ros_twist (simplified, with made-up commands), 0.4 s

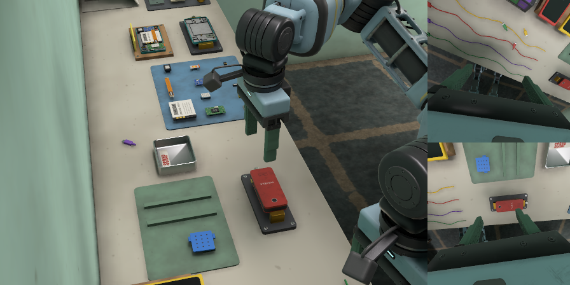R 390 -435 199, 0 0 -100, -8 -100 0, 71. L 430 -46 242, 0 0 -100, 0 -100 0, 110. Camera 777 227 805, -32 -71 -62, -91 42 -2

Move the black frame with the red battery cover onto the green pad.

right_twist: {linear: {x: -0.023, y: -0.017, z: -0.034}, angular: {x: 0.00, y: 0.00, z: -0.70}}
right_gripper: {position: 0.062}
left_twist: {linear: {x: 0.000, y: 0.000, z: 0.000}, angular: {x: 0.00, y: 0.00, z: 0.00}}
left_gripper: {position: 0.110}
